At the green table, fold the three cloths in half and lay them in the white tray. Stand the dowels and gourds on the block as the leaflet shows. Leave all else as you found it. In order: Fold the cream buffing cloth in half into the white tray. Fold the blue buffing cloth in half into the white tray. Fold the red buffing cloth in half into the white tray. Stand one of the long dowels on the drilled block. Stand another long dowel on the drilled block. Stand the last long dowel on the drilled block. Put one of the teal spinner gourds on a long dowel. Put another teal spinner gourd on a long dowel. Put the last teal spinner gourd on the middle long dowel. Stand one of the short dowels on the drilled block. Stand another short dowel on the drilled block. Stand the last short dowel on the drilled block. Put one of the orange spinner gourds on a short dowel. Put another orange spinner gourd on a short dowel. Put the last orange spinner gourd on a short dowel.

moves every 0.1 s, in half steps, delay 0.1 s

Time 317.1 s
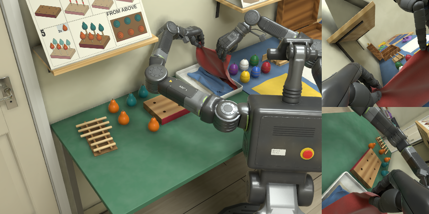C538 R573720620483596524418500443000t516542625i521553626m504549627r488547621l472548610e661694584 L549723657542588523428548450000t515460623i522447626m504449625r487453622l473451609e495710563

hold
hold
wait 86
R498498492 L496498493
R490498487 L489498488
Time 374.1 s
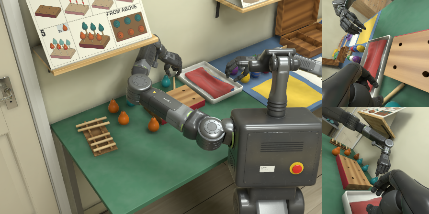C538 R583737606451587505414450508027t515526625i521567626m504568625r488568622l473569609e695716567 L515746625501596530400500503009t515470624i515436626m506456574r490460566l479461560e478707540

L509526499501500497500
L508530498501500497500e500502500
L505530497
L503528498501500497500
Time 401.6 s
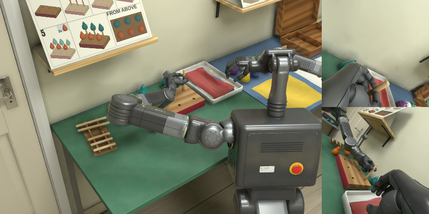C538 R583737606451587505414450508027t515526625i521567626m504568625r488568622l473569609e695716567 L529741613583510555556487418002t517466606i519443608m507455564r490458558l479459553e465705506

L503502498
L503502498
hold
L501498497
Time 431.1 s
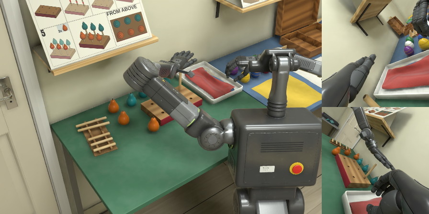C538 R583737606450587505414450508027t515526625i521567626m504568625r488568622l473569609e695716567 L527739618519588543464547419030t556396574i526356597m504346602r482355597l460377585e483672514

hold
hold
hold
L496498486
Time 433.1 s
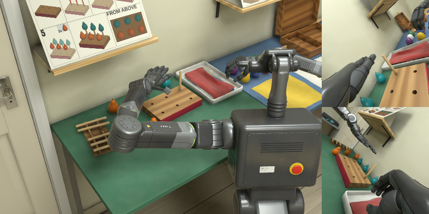C538 R583737606451587505414450508027t515526625i521567626m504568625r488568622l473569609e695716567 L498737582519589541474545414030t556396574i526356597m504346602r482355597l460377585e471697466

hold
hold
L503496498500500500500
hold
Lt503502501i500502502m500501500
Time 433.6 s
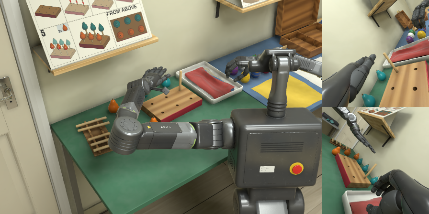C538 R583737606451587504414450508027t515526625i521567626m504568625r488568622l473569609e695716567 L497737580518590540475543414030t556396574i526356597m504346602r482355597l460377585e471697464

L502498499t517517510i499510510m500507506r501509508l500501502
Lt522546529i499518517m501517514r502548523l502520515
Lt502574544i498527521m502532520r506591505l511563515
Lt461591542i498527517m502539517r507591466l517580486
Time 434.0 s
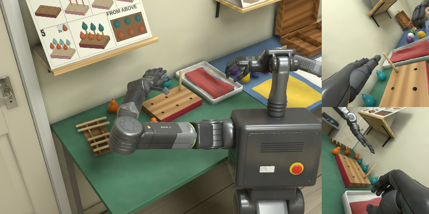C538 R583737606451587505414450508027t515526625i521567626m504568625r488568622l473569609e695716567 L497737580518590540475544414037t571411584i526365606m505354608r483369609l461381589e471697464

Lt444574525i498521511m501530509r505557447l514561460
Lt453542507l510524460
Lt476522497i500504502l505502481
Lt489510497r500500496l502500495
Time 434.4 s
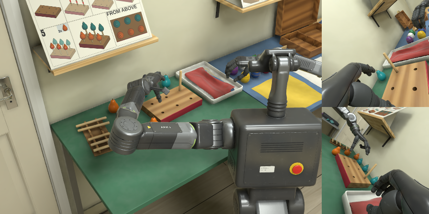C538 R583737606451587505414450508027t515526625i521567626m504568625r488568622l473569609e695716567 L497737580518590540475544414095t527503626i524393624m506393625r490460570l478461565e471697464

Lt494506498
Lt497499500m500501500l501500499
L494496494499498498500t499489501i500506501m500507500l500500499
L483494487498494497500t500484501i500511501m500512500
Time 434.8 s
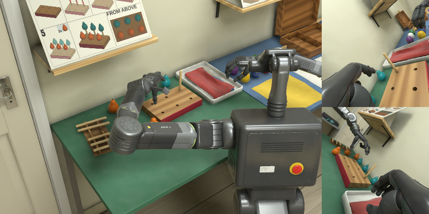C538 R583737606451587505414450508027t515526625i521567626m504568625r488568622l473569609e695716567 L497737580518590540475544414096t515512623i524394624m506394625r490460566l479461560e471697464

L470492476495490496500t500486501i500512501m500513501
L457492469493486495500t499488500i500512500m500513500
L451492466493484495500t499487500i500512500m500512500
L449494467492484493500t500487500i500511500m500512500
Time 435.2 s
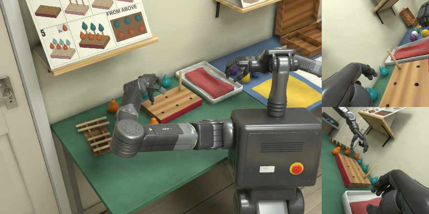C538 R583737606450587505414450508027t515526625i521567626m504568625r488568622l473569609e695716567 L491737576518591538482541411072t515495625i524408626m506408626r490460566l479461560e473697459

L449494467492484493500t500487500i500511500m500512500
L447494468492484493500t500490500i500512500m500512500
L449494467492484493500t500491500i500512500m500512500
L448494470492484493500t500491500i500512500m500512500
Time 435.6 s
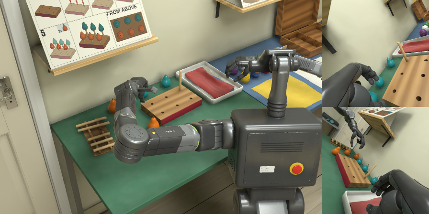C538 R583737606450587505414450508027t515526625i521567626m504568625r488568622l473569609e695716567 L480736570518592535495537407042t515480625i524422626m506423625r490460566l479461560e477696454

L447496468492482493500t500500499i500501500m500501500e515486487
L448498470492482493500t501489497i499507498m500506498r500500499l500499499e512490489
L445496469492484493500t500498500i500504500m500503500r501500500l501500500e507504489
L446496471493484495500e502508492
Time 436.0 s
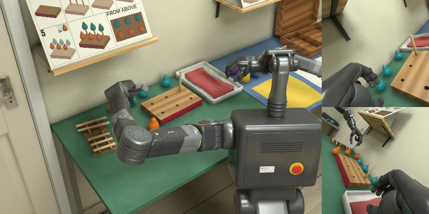C538 R583737606451587504414450508027t515526625i521567626m504568625r488568622l473569609e695716567 L469736563519593532508531405027t515473624i524431625m506431625r490460566l478461559e479695450

L446498471493484495500t500501502i501502501m500502501r500500501l500500501
L446498471494488497500t501489497i499505498m500506498r500500499l500500499
L446500471495490496500t503475491i498512496m499513495r500500497l500500497
L446500474496492498500t500501500i500500501m500500501r499500500l501500500
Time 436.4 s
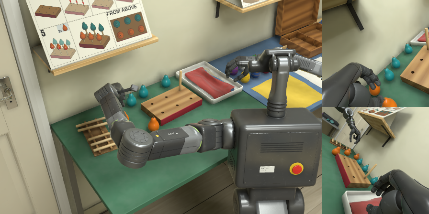C538 R583737606451587505414450508027t515526625i521567626m504568625r488568622l473569609e695716567 L457736558520594529519526405017t515469624i524437625m506437625r490460566l479461560e480696449

L444502475496492498500i501496502m500496502r500500501l500500501
L446504474496494498500
L447506475496494498500
L445506476496492498500
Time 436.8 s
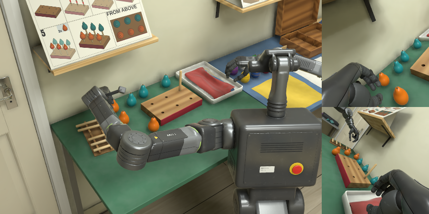C538 R583737606450587505414450508027t515526625i521567626m504568625r488568622l473569609e695716567 L445737552521594528525523406016t515468624i524437626m506438625r490460566l479461559e479699449

L445508476496492498500
L446508478496492498500e488504516
L447510480496492498500e488504519
L445514481496492498500e486506520
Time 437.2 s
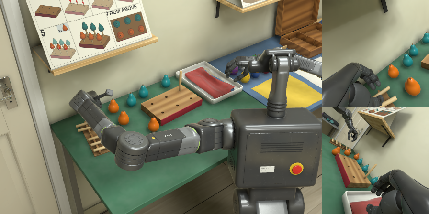C538 R583737606451587505414450508027t515526625i521567626m504568625r488568622l473569609e695716567 L433739548522594527530520407018t515470624i524436626m506437625r490460566l478461560e477701451

L450524485494490497500
L456532488494488497500
L476542498496490498500
L496548505
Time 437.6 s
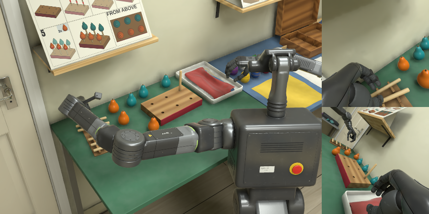C538 R583737606451587505414450508027t515526625i521567626m504568625r488568622l473569609e695716567 L423744545522594525537515408018t515470624i524436626m506437625r490460566l478461560e474702455

L510546510
L514534508
L509518504
hold
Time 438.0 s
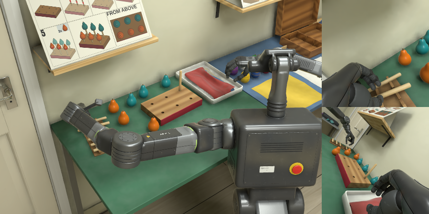C538 R583737606451587505414450508027t515526625i521567626m504568625r488568622l473569609e695716567 L423754546522594525539515409018t515470624i524436626m506437625r490460566l478461560e473705456

hold
L502498499
L503500501497502499500
L504502502
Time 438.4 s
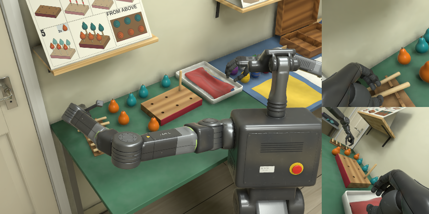C538 R583737606451587505414450508027t515526625i521567626m504568625r488568622l473569609e695716567 L423755547522594525539515409018t515470624i524436626m506437625r490460566l478461560e473705456

L505504501497506499500
L505506501498508501500
L506508503498508501500
L506510503497506499500
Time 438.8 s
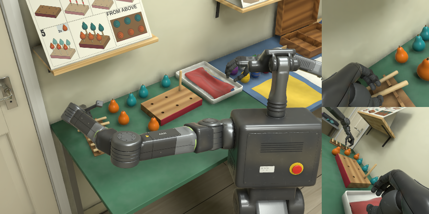C538 R583737606451587505414450508027t515526625i521567626m504568625r488568622l473569609e695716567 L424756547523595522535513407018t515470624i524436626m506437625r490460566l478461560e472706457

L506512503497506499500
L506514503499506498500
L507516505
L506516503
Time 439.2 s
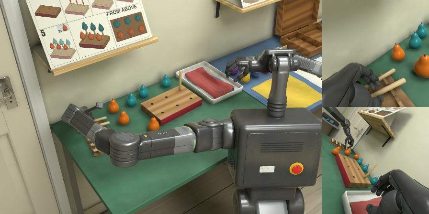C538 R583737606451587505414450508027t515526625i521567626m504568625r488568622l473569609e695716567 L425760548525595519531511406018t515470624i524436626m506437625r490460566l478461560e471707459

L505512501
L504506500
L504502500
hold
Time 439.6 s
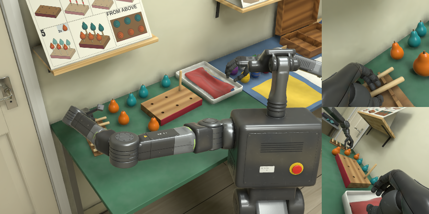C538 R583737606451587505414450508027t515526625i521567626m504568625r488568622l473569609e695716567 L426762549525595520531511406018t515470624i524436626m506437625r490460566l478461560e470708459

hold
Lm501499500
hold
Lt500495500i500506500m500504500
hold
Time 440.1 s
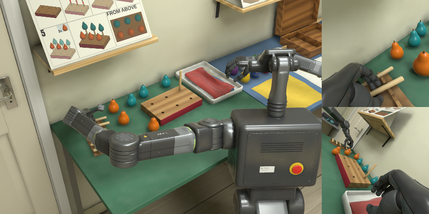C538 R583737606451587505414450508027t515526625i521567626m504568625r488568622l473569609e695716567 L426763549525595520531511406018t515470624i524437626m507437625r490460566l478461560e470708459

L501498497i500507499m500505500
Lt500496500i500507499m500505500
Lt500501500i500502500m500505500
Lt500499500m500501500
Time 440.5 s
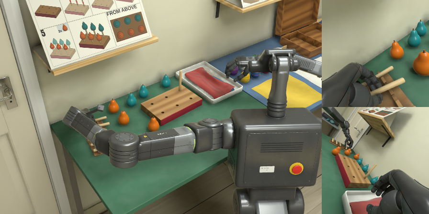C538 R583737606451587505414450508027t515526625i521567626m504568625r488568622l473569609e695716567 L426763549525595519531511406008t515466625i524443626m507443626r490460566l478461560e470708459

Lt500494498i499502499m500501499l500500499
Lt501489497i499505498m500503498r500500497l501500497
hold
hold
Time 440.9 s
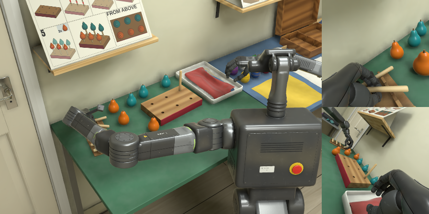C538 R583737606451587505414450508027t515526625i521567626m504568625r488568622l473569609e695716567 L426763549525595519531511406000t515460623i523447625m506446624r490460564l479461558e470708459

Lr500500497l501499497
hold
Lt499504502i500499501m500499502r500500504l500500503
Lt499501502i500502501m500502502
Li500503501
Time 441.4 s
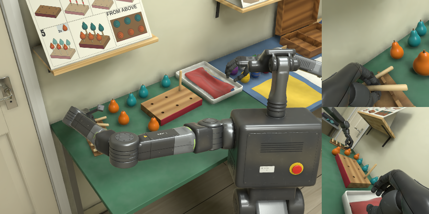C538 R583737606451587505414450508027t515526625i521567626m504568625r488568622l473569609e695716567 L426763549525595519531511406000t516458623i523447625m506447624r491460562l479460555e470708459

Lt500497500m500503500
Lt501496499i499502499m500502499r499500499
Lt502491497i499504498m499503498r500500497l500500498
hold
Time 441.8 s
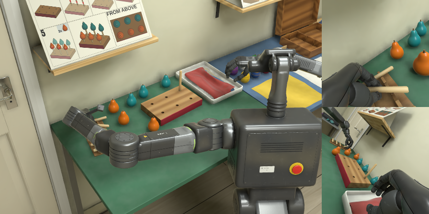C538 R583737606451587505414450508027t515526625i521567626m504568625r488568622l473569609e695716567 L426763549525595519531511406000t514460625i524448626m507449626r490460566l479461559e470708459

Lt501490497i499505498m499504498r500500497l501500497
Lr500500497
Lr500500497l501499498
Lt501492497r500500497l500500498
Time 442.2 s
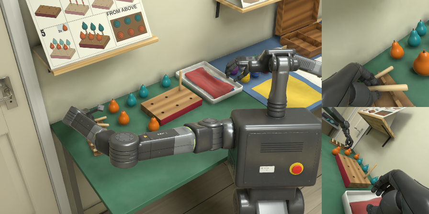C538 R583737606451587505414450508027t515526625i521567626m504568625r488568622l473569609e695716567 L426763549525595519531511406000t515458624i524449625m506450625r490460562l479461556e470708459

Lr500500497l500500498
L503490498l500500498
L503484498r500499497l500499498
L502480499l500499498
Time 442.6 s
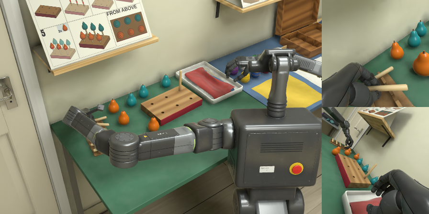C538 R583737606451587505414450508027t515526625i521567626m504568625r488568622l473569609e695716567 L426762549525595520531511406000t515458624i524449625m506450625r491460559l479460553e470708459

L502480499
L502480499r499499499l500499499
L502480499l500499499
L502478499r499499499
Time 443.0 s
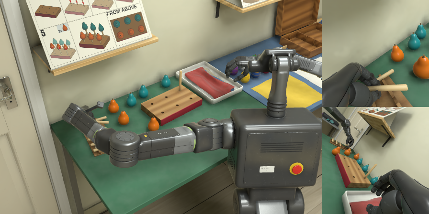C538 R583737606451587505414450508027t515526625i521567626m504568625r488568622l473569609e695716567 L426759549525595519531511406000t515458624i524449625m506450625r490459557l479459552e471707459

L502480499r500498499
hold
hold
L503496498
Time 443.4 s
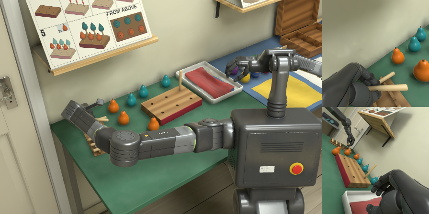C538 R583737606451587505414450508027t515526625i521567626m504568625r488568622l473569609e695716567 L426756549525595519531511406000t515458624i524449625m506450625r490457556l478459551e471706459

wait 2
L502496499500496500500
L503496501500492500500
L504498500501488502500
L505498501501486502500
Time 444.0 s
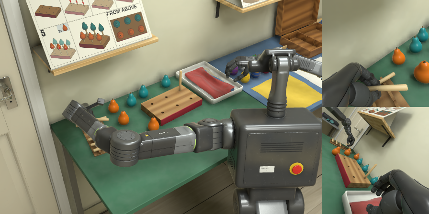C538 R583737606451587505414450508027t515526625i521567626m504568625r488568622l473569609e695716567 L426756550525595520535511407000t515458624i524449625m506450625r490457556l478459551e471705459

L504498500500486500500
L505496501500484500500
L504498502500484500500
L504498500501484502500
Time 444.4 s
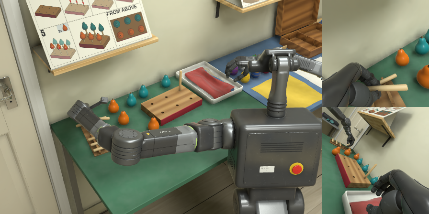C538 R583737606451587505414450508027t515526625i521567626m504568625r488568622l473569609e695716567 L427756550522595523545511411000t515458624i524449625m506450625r490457556l478459551e473702457

L504500500501484502500e510474501
L504500500500484500500
L503500501500484500500
L503498501500484500500
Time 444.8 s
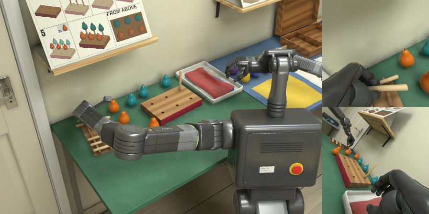C538 R583738606451587504414450508027t515526625i521567626m504568625r488568622l473569609e695716567 L427757551519595525555511417000t515458624i524449625m506450625r490457556l478459551e475697457

L503500498500484500500
L503502498500484500500
L503504498500486500500
L503508498500486500500
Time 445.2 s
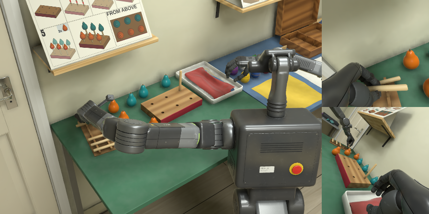C538 R583737606451587505414450508027t515526625i521567626m504568625r488568622l473569609e695716567 L427758551516595527564511424000t515458624i524449625m506450625r490457556l478459551e477691458

L503516498501486502500
L502522499501488502500
L501522497
L502518499
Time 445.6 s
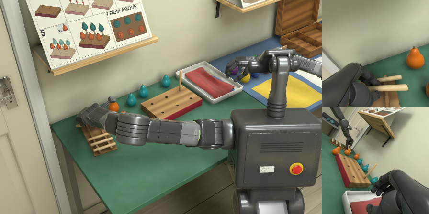C538 R583737606451587505414450508027t515526625i521567626m504568625r488568622l473569609e695716567 L427762551513595529570511430000t515458624i524449625m506450625r490457556l478459551e478687460

L502508499
hold
hold
Lt501496499i499502499m500502499
L503498498500502500500t500501500i500501500m500501500
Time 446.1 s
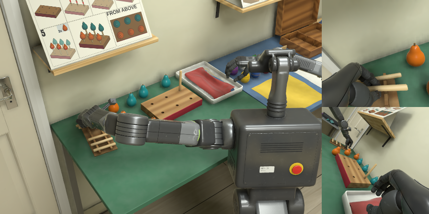C538 R583737606451587505414450508027t515526625i521567626m504568625r488568622l473569609e695716567 L427763551513595529570512430000t515458624i524449625m505450625r490457556l478459551e477687461

L503498498500504500500i500499500m500499500
L502496499500504500500t500501500i500498500m500498500
L501496497500504500500t500501500i500497500m500497500
L501496497500504500500t500503500i500496500m500496500
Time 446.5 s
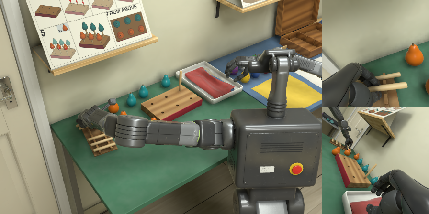C538 R583737606451587505414450508027t515526625i521567626m504568625r488568622l473569609e695716567 L427763551514595528568511428000t515459624i524447625m506449625r490457556l478459551e477689460

L501496497500504500500t500509500i500491500m500490500r500500503l500500502
L503494498500504500500r500501504l500501503
Lr500503505l501502506
L502494499500502500500m501497501r500502506
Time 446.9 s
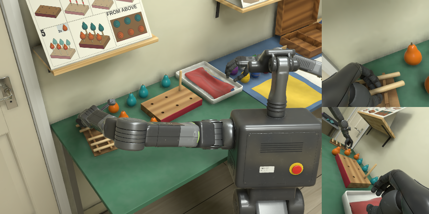C538 R583737606451587505414450508027t515526625i521567626m504568625r488568622l473569609e695716567 L427763551515595528566511426013t515467624i524439625m506439625r490458559l478459553e476691459

L501496497r500500504l500500503
Lr500499503l500500502
Lr500500502l500500502
hold
hold
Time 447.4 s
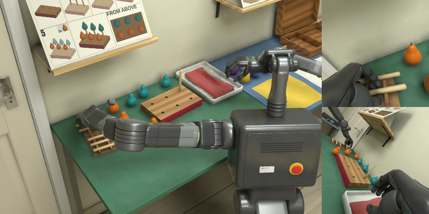C538 R583737606451587505414450508027t515526625i521567626m504568625r488568622l473569609e695716567 L427763550515595527566511426016t515468624i524438625m507438626r490459565l479460559e476691459

L502496499500504500500r500500501
L502496499500508500500
L502496499500512500500
L501494497500514500500
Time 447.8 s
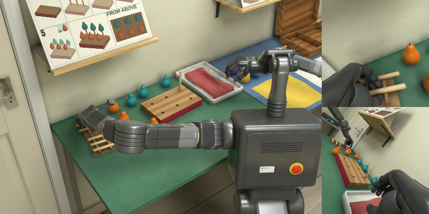C538 R583737606451587505414450508027t515526625i521567626m504568625r488568622l473569609e695716567 L427763550516595527563511423016t515468624i524438625m507438626r490459566l479460559e476693458

L501492497500516500500
L499490498500516500500
L499486498500518500500
L498480497501516502500
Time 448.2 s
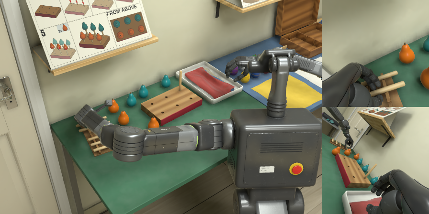C538 R583737606451587505414450508027t515526625i521567626m504568625r488568622l473569609e695716567 L427762550519595525554511417016t515468624i524438625m507438626r490459566l479460559e474699457

L499474494504514502500
L499472494505512504500
L497476495508508507500
L496478493509504508500
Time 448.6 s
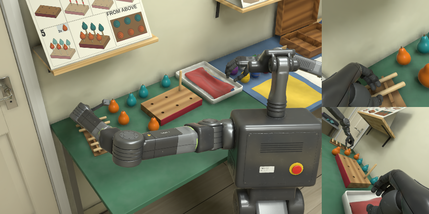C538 R583737606450587505414450508027t515526625i521567626m504568625r488568622l473569609e695716567 L426757550519595525545514412016t515468624i524438625m507438626r490459566l479460559e474703455

L496482493510502510500
L494482494511500512500
L495486496510500510500
L495490496507500505500
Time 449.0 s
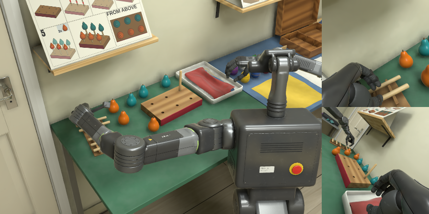C538 R583737606451587505414450508027t515526625i521567626m504568625r488568622l473569609e695716567 L425754549513594532543524413016t515468624i524438625m507438626r490459566l479460559e475705452

L498494497504502502500
hold
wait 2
Lt500505501i500493502m499503497
Lt500518503i498479503m499514485
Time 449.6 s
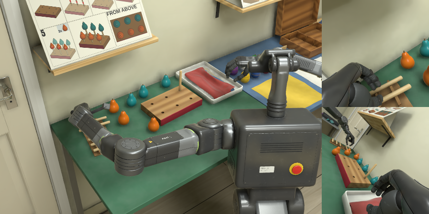C538 R583737606451587505414450508027t515526625i521567626m504568625r488568622l473569609e695716567 L424753549511593534542527413016t515468624i524438625m507438626r490459566l479460559e475707451

Lt500533501i495466501m499520466
Lt500536498i495465497m500513459
Lt500528496i494476495m500506469
Lm501501485
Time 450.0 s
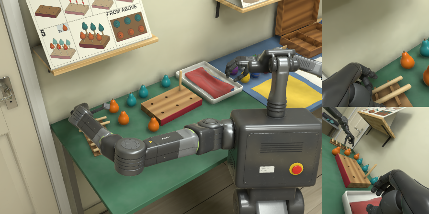C538 R583737606451587505414450508027t515526625i521567626m504568625r488568622l473569609e695716567 L424753549511593534542527413051t515497626i520405627m505457593r490459566l479460559e475707451

Li497497498m501501494
Lm501499495
hold
Lt500497501i499502501
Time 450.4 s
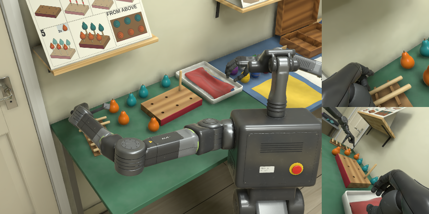C538 R583737606451587505414450508027t515526625i521567626m504568625r488568622l473569609e695716567 L424753549511593534542527413070t515512623i516398625m506457577r490459566l479460559e475707451

Lt500492501i499507500
Lt501489501i500511500
Lt500489500i500511496
Lt500490498i500511489
